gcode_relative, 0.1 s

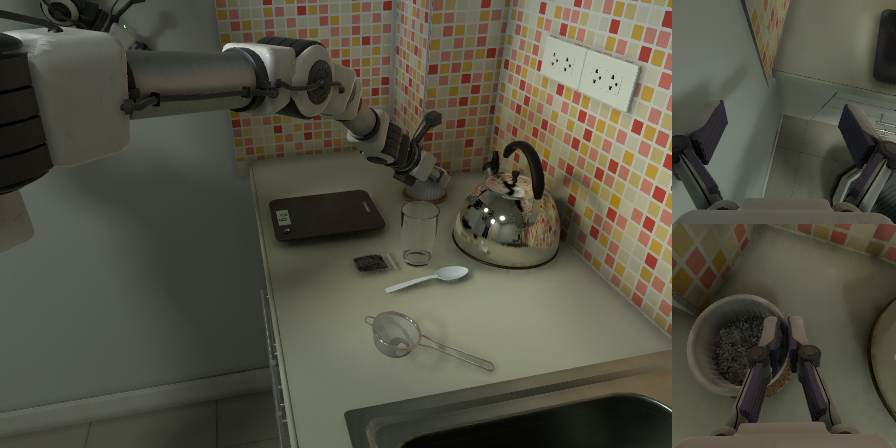R 871 -301 55, 76 -27 -59, -33 -94 0, 7. L 657 263 268, 64 -38 -67, -55 -84 -4, 96. Camera -71 -660 537, 71 48 -51, 55 -84 -2

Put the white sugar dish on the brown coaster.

T1 G91 G1 X0.1 Y-0.4 Z-0.6 A0.0 B0.0 C0.0 S0.0
T2 G91 G1 X-0.4 Y0.1 Z0.2
